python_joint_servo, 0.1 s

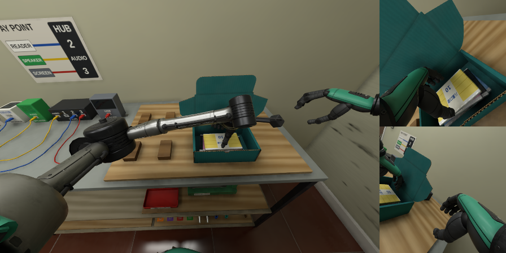R joints 57 64 -37 86 120 -51 -44, 606 -284 998, 26 45 -86, 64 59 50, 48, tips 15 15 124, 21 78 126, 4 78 125, -12 79 122, -27 81 109. L joints 79 17 -74 101 31 -103 75, 528 -11 912, 4 13 -99, -99 -12 -5, 78, tips 15 0 125, 21 -94 127, 4 -94 125, -13 -91 121, -27 -86 110. Torso joints 214. Base. Head 13 32. Camera 157 20 1271, 73 20 -66, 23 -97 -4
right.servo_j([0.994, 1.124, -0.642, 1.495, 2.088, -0.897, -0.765])
right.gripper.move(0.048)
right.move_thumb(0.015, 0.015, 0.124)
right.move_index(0.021, 0.078, 0.126)
right.move_middle(0.004, 0.078, 0.125)
right.move_ring(-0.012, 0.079, 0.122)
right.move_little(-0.027, 0.081, 0.109)
left.servo_j([1.383, 0.290, -1.300, 1.758, 0.539, -1.799, 1.306])
left.gripper.move(0.078)
left.move_thumb(0.015, 0.000, 0.125)
left.move_index(0.021, -0.094, 0.127)
left.move_middle(0.004, -0.094, 0.125)
left.move_ring(-0.013, -0.091, 0.121)
left.move_little(-0.027, -0.086, 0.110)
torso.move(0.214)
base.move(0.000, 0.000, 0.000)
head.move(0.235, 0.562)

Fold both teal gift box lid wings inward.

right.servo_j([0.991, 1.113, -0.664, 1.510, 2.078, -0.839, -0.613])
right.move_little(-0.028, 0.081, 0.109)
left.servo_j([1.328, 0.442, -1.211, 1.950, 0.537, -1.786, 1.394])
left.gripper.move(0.061)
left.move_thumb(0.015, -0.012, 0.125)
left.move_index(0.021, -0.088, 0.126)
left.move_middle(0.004, -0.082, 0.125)
left.move_ring(-0.013, -0.080, 0.121)
left.move_little(-0.028, -0.083, 0.109)
